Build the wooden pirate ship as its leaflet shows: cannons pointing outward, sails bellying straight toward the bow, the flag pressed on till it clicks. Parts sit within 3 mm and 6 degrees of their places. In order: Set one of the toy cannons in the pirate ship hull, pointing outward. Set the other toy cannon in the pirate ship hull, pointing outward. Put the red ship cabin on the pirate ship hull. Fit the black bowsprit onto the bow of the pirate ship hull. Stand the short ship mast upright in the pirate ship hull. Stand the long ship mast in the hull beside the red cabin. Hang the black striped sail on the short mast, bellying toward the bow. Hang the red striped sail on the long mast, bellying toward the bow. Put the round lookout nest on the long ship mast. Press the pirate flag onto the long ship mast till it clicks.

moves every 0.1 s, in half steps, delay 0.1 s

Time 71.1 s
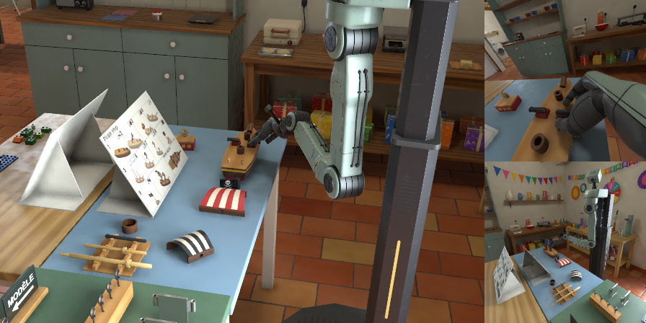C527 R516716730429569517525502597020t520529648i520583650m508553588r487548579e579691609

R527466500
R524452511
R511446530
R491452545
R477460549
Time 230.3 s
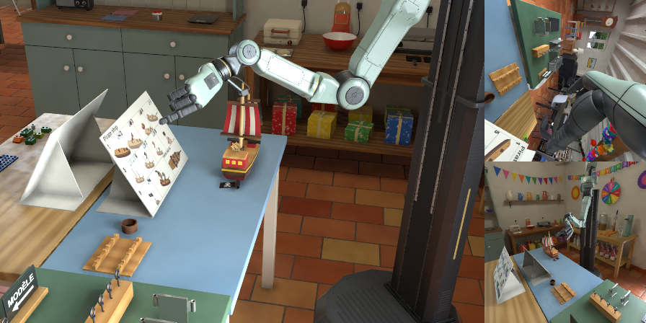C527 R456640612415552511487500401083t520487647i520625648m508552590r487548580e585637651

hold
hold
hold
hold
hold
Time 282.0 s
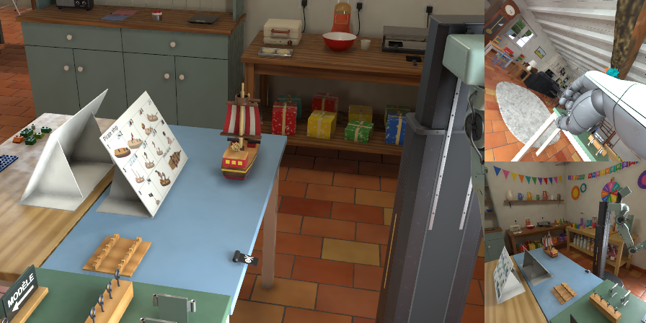C527 R630676420440574470440433455028t519533649i531580650m508579650r487548580e666716514

B530500500
B523500500
B516500500
B507500500
B501500498
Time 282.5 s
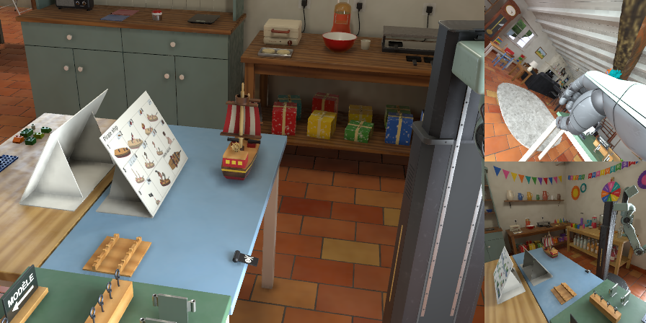C527 R631676407440574470440433455028t519533649i531580650m508579650r487548580e667716499

B500500495
B500500490
B500500484
B500500479
B500500474
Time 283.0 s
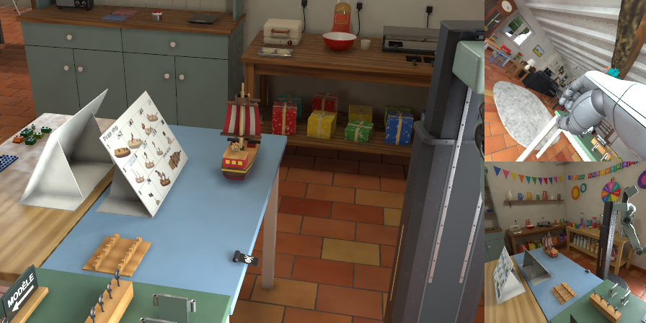C527 R625676408439574472439433458028t519533649i531580650m508579650r487548580e665716498

R498500501 B500500470
R498500501 B500500465
B500500461
R498500501 B500500457
B500500454
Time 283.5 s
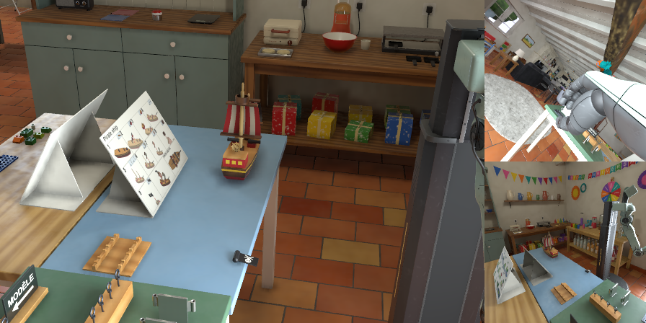C527 R605676413436574480434433466028t519533649i531580650m508579650r487548580e657716498

B500500450
B500500446
B500500443
B500500440
B500500438
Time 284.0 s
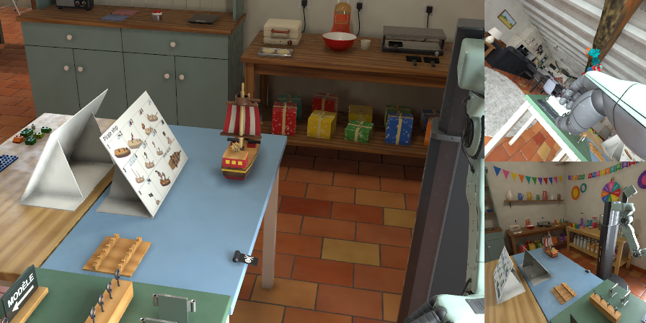C527 R575676426433574494428433480028t519533649i531580650m508579650r487548580e643716498

B500500435
B500500434
B500500433
B500500432
R499500503 B500500430
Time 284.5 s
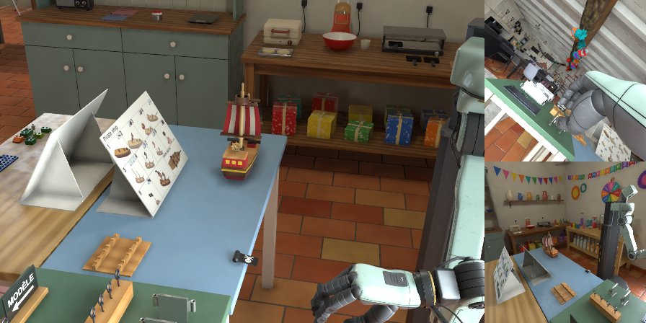C527 R543676451434574511426433499028t519533649i531580650m508579650r487548580e628716503

B500500430
B500500430
B500500431
B500500432
B500500433
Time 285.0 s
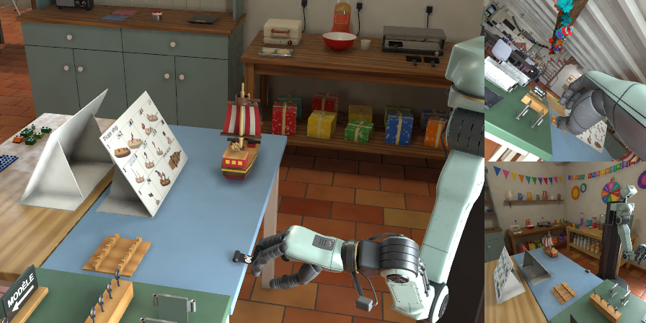C527 R517676485439574528428433519028t519533649i531580650m508579650r487548580e613716513

B500500433
B500500435
B500500438
R501498497 B500500441
B500500443
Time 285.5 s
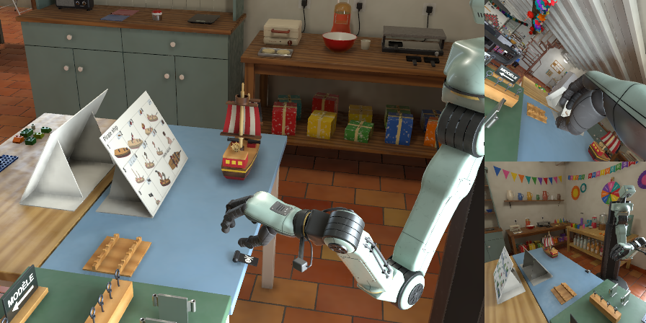C527 R502676521448574542435433536028t519533649i531580650m508579650r487548580e601716525

B500500446
B500500449
B500500453
B500500457
B500500461
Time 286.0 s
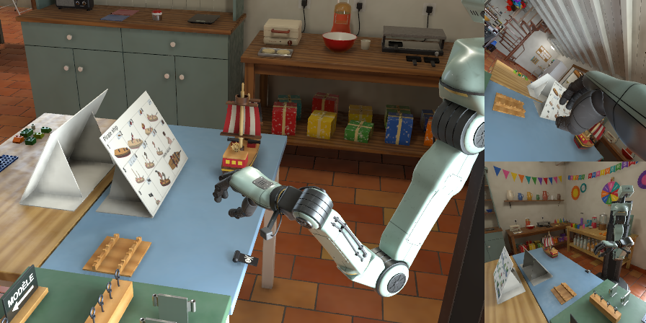C527 R497676552457574552443433548028t519533649i531580650m508579650r487548580e594716536

B500500465
B500500470
B500500475
R499500498 B500500479
B500500484
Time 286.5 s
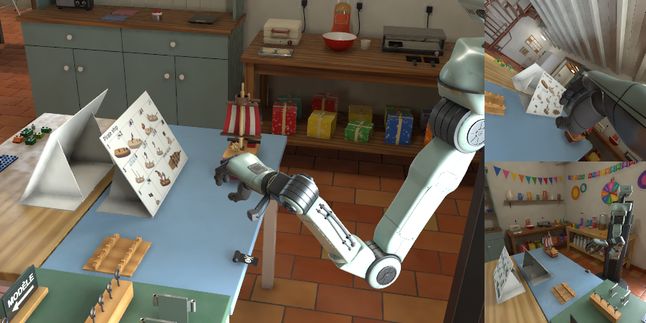C527 R496676571464574557449433555028t519533649i531580650m508579650r487548580e591716544

R501500497 B500500489
B500500494
hold
hold
hold
R513504500503506501500
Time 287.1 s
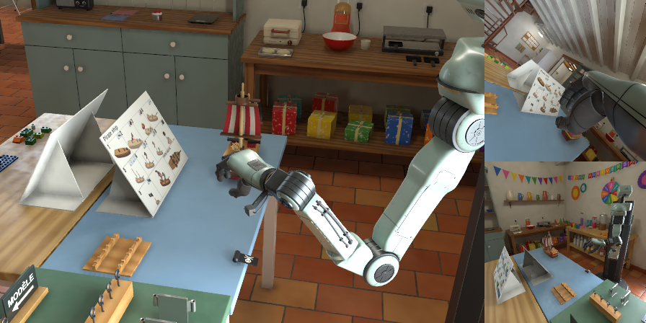C527 R497676575465574558451433556028t519533649i531580650m508579650r487548580e591716546

R529510499506514505500
R547516496511520507500
R561522494516528510500
R567532488522534516500
R569540481528534523500
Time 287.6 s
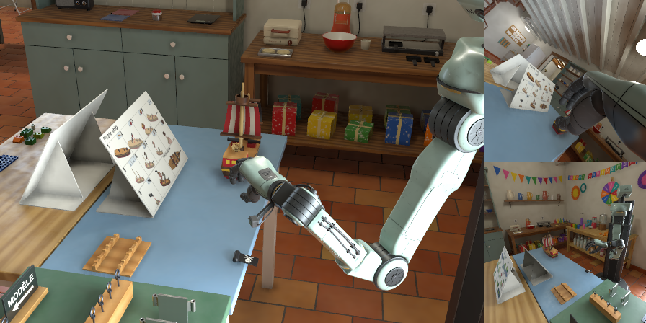C527 R507679575471567568464427557028t519533649i531580650m508579650r487548580e598719545

R560550471534528527500
R545562463537522531500
R530576461537510531500
R516586464538500528500
R510594470535492525500
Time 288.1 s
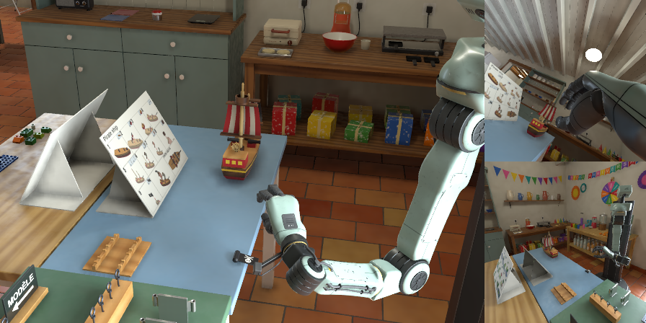C527 R521693567473535590498407536028t519533649i531580650m508580650r487548580e613724548

R507598475529486520500
R507602481526480517500
R510602484523474514500
R514602490523472512500
R515596495520470511500
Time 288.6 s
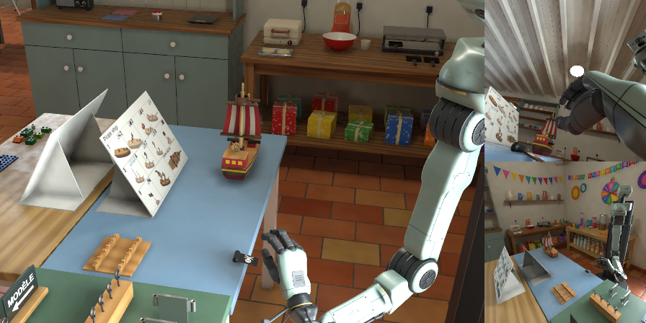C527 R523718560455501589515401508028t519533649i531580650m508580650r487548580e619725552

R515588502517470507500
R507572510511472503500
R499552517506478500500
R493528519504488499500
R491512518
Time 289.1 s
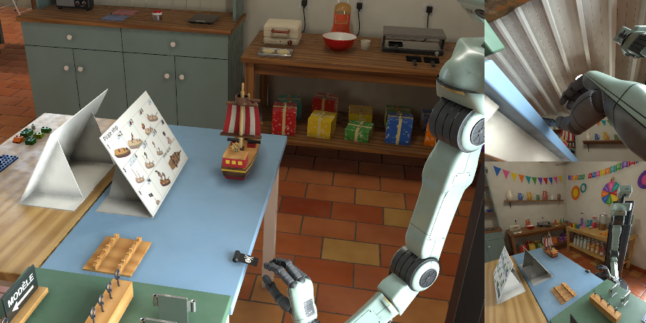C527 R525739561434485573521402498028t519533649i531580650m508580650r487548580e620726554

hold
hold
R500500500
hold
hold
R492498509
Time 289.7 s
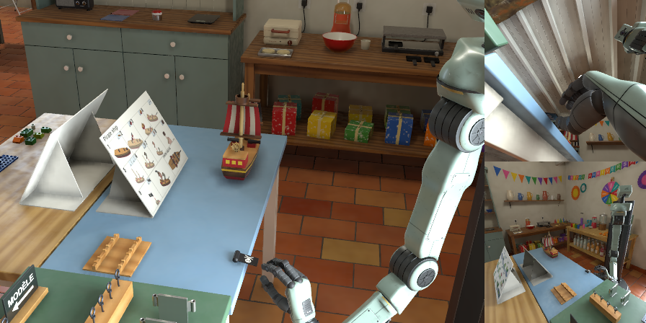C527 R524740563432485572520402498028t519533649i531580650m508580650r487548580e620726554

R484494517
R479494521
R479494521
R481494519
R484496517
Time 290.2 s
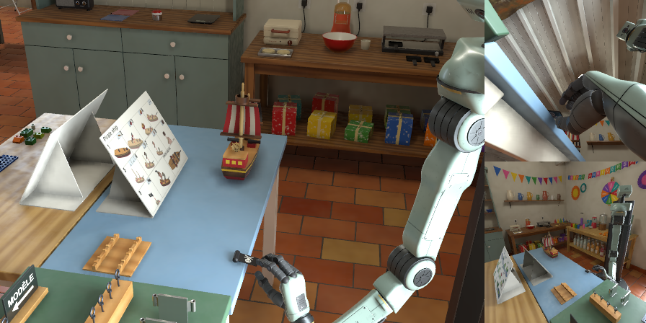C527 R519739567433485572520402498028t519533649i531580650m508580650r487548580e618725554

R488498514
R490498514
R489498512
R492498509
R495498504
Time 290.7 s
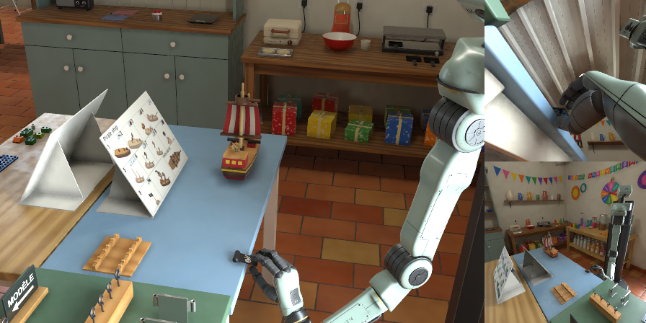C527 R516738571432485572520402498028t519533649i531580650m508580650r487548580e616725555

R497498503
hold
hold
hold
Rt501500500i497494500m497491499
Rt502515500i497492499
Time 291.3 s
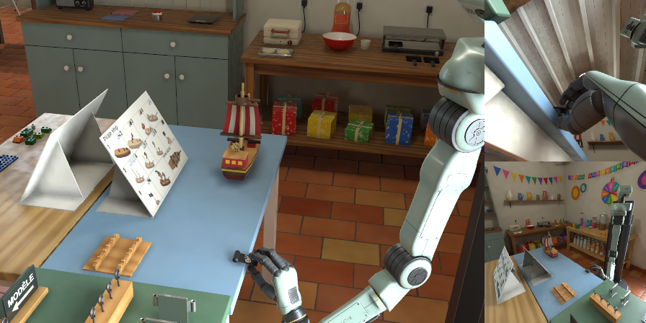C527 R515738572432485572520402498028t519533648i531580650m508580650r487548580e616725555

Rt502517499i498491499m498490499
Ri499490498m500490498
Rt501506499i499490498m501490497
Rt501503499i499489497
Rt501504499i499488496m501491496
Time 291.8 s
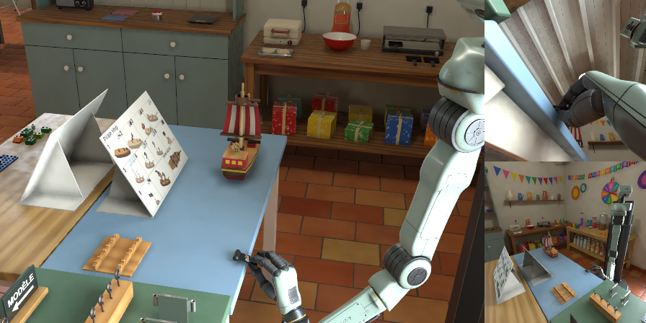C527 R515738572432485572520402498000t521547648i527567648m505565648r487548580e615725555

Ri500486494m501490494
Ri500486494m501489493
Ri499487493m500492494
Ri498487493m499496497
Rm499500499
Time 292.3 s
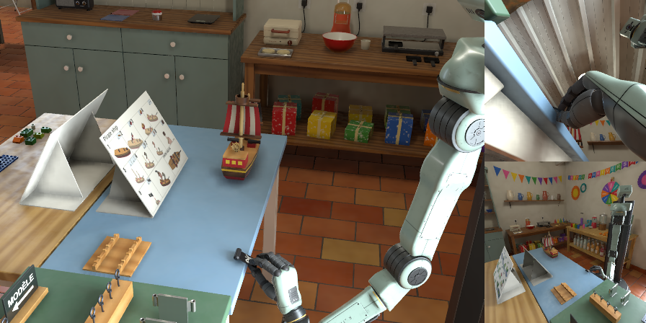C527 R515738572433484572520402498000t521542650i528559646m506557643r487548580e615725555

R498500501
R498490501i502498499m501506504
R499480503i502497499m501508506
R501476502i501496498m501508505
R500474500i501494497m501505503
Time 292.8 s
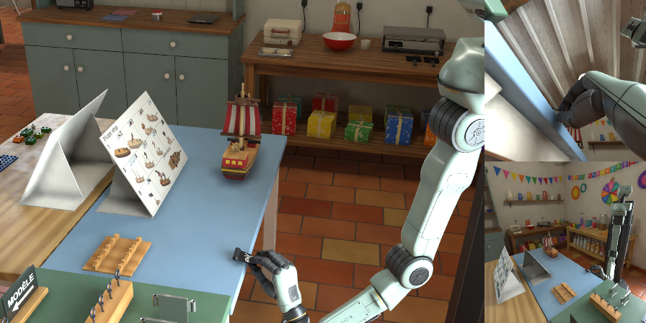C527 R515736572432485572520402498000t520542650i527559646m506563647r487548580e617725556

R500480500i500492496m500499500
R501486497500498500500i499490495m499493497
R499490498
R500494500
hold
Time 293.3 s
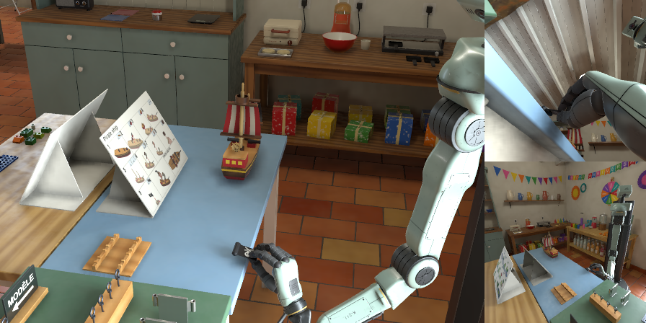C527 R515731572432485572520402498000t520542650i527558645m505563648r487548580e621726557

hold
hold
R496486501
R490474501498500501500
R485468500488498502500
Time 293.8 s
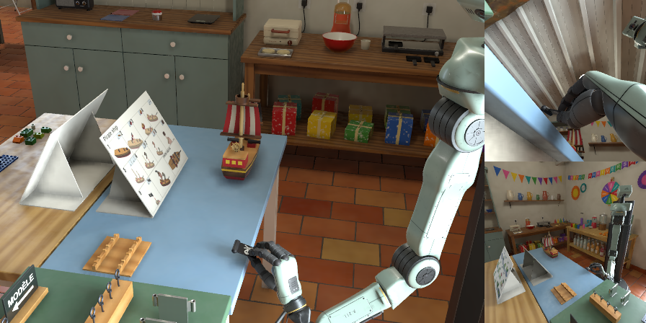C527 R514729572432485572520402498000t520542650i527558645m505563647r487548580e622726557

R485468500475496501500
R487470500465496502500
R487474500459494502500
R487476500457494503500
R490478501457494503500
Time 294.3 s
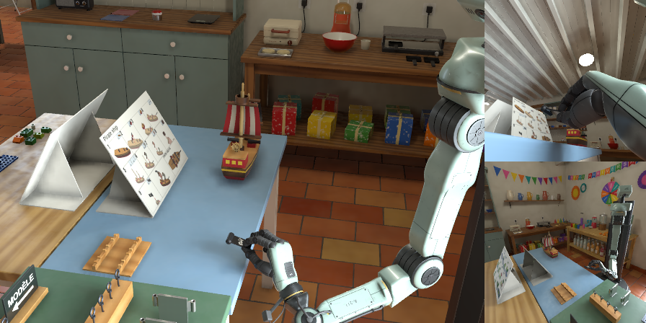C527 R510722573429505570521406528000t520542650i527558645m505563647r487548580e624726557

R490480501459494502500
R490482501459494502500
R488484502457494503500
R489486504457494503500
R490486503456494501500
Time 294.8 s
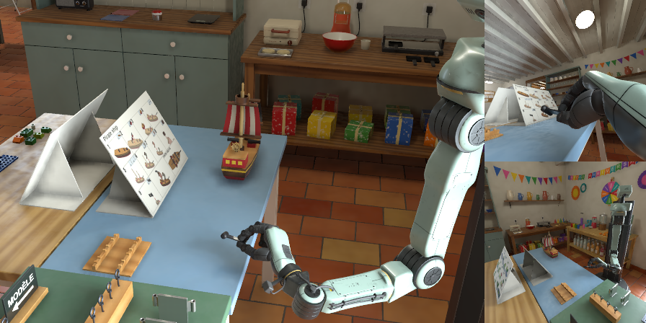C527 R507718572425531558520426565000t520542650i527558645m505562647r487548580e625726557

R490488503456494501500
R489488504457494503500
R489490504457494503500
R489492504459494502500
R489492505459494502500
